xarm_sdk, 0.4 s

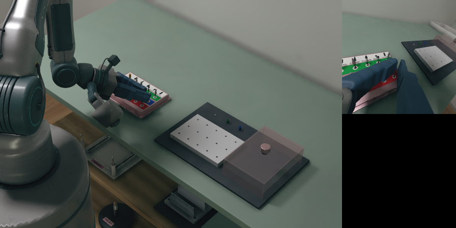R 487 22 57, 66 -57 -49, -64 -77 1, 6. Camera -487 -834 1081, 60 47 -64, 62 -78 1
arm.set_servo_cartesian([487.1, 21.9, 57.5, 178.5, -60.9, -38.7])
arm.set_gripper_position(56)

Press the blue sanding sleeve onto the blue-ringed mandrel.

arm.set_servo_cartesian([487.7, 21.9, 57.2, 178.3, -60.9, -38.6])
arm.set_gripper_position(198)
